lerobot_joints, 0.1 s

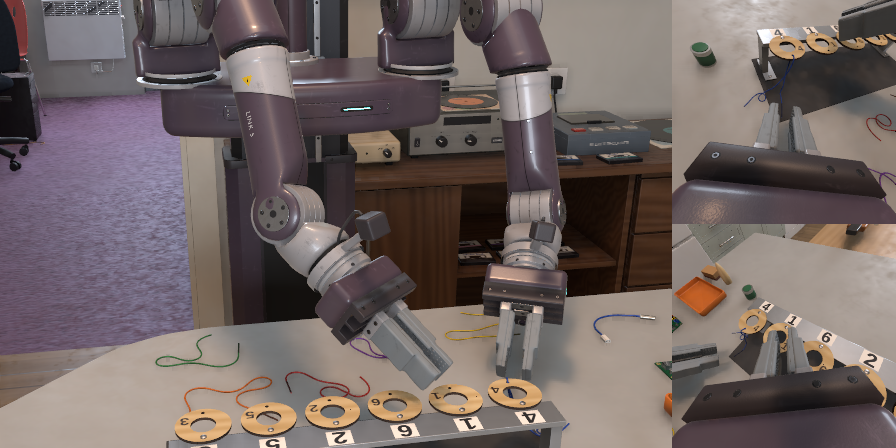R joints -15 59 33 60 -44 -33 -157, 637 49 886, 62 56 -55, 67 -74 0, 14. L joints 13 40 81 42 -50 -45 -165, 553 177 828, 74 -39 -55, -47 -88 -1, 18. Torso joints 767. Base. Camera 1310 -164 1303, -92 16 -35, 17 98 0
{"right_j1.pos": -14.6, "right_j2.pos": 58.7, "right_j3.pos": 32.9, "right_j4.pos": 60.3, "right_j5.pos": -44.1, "right_j6.pos": -33.3, "right_j7.pos": -157.2, "right_grip.pos": 15, "left_j1.pos": 12.9, "left_j2.pos": 40.2, "left_j3.pos": 81.1, "left_j4.pos": 41.5, "left_j5.pos": -50.5, "left_j6.pos": -44.8, "left_j7.pos": -165.0, "left_grip.pos": 19, "t1.pos": 767.0, "forward.pos": 0.0, "left.pos": 0.0, "turn_left.pos": 0.0}

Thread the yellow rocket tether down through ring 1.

{"right_j1.pos": -14.5, "right_j2.pos": 58.7, "right_j3.pos": 32.9, "right_j4.pos": 60.3, "right_j5.pos": -44.1, "right_j6.pos": -33.2, "right_j7.pos": -157.1, "right_grip.pos": 15, "left_j1.pos": 14.6, "left_j2.pos": 35.7, "left_j3.pos": 83.3, "left_j4.pos": 44.7, "left_j5.pos": -52.0, "left_j6.pos": -45.8, "left_j7.pos": -165.4, "left_grip.pos": 19, "t1.pos": 767.0, "forward.pos": 0.0, "left.pos": 0.0, "turn_left.pos": 0.0}
